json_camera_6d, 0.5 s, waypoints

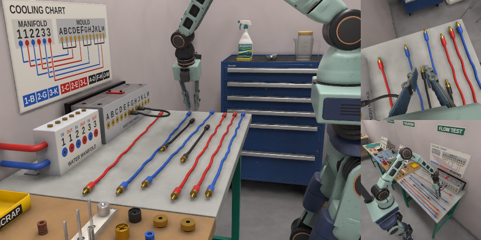R 47 -63 1385, 14 81 58, 96 4 -29, 23. Base. Camera 398, -3 -96 -28
{"arm": {"position": [0.047, -0.063, 1.385], "rotation": [0.261, -0.591, 0.763, 0.955, 0.044, -0.293], "gripper": 0.023}, "base": [0.000, 0.000, 0.000]}

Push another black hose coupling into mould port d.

{"arm": {"position": [0.041, -0.013, 1.379], "rotation": [0.297, -0.589, 0.751, 0.942, 0.055, -0.330], "gripper": 0.023}, "base": [0.000, 0.000, 0.000]}
